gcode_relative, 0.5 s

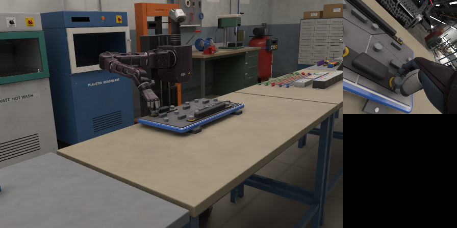R 263 -443 62, 0 0 -100, 98 -17 0, 18, tips 13 23 105, 21 52 106, 6 54 105, -8 34 52, -18 34 47. Base. Camera 1348 -1557 468, -63 73 -26, 76 65 -3

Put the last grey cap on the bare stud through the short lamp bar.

G91 G1 X0.3 Y-0.2 Z-0.4 A0.0 B0.0 C0.0 S22.6
M100 (thumb) 0.3 -8.5 1.0
M100 (index) 0.7 6.8 1.0
M100 (middle) 0.1 4.6 0.7
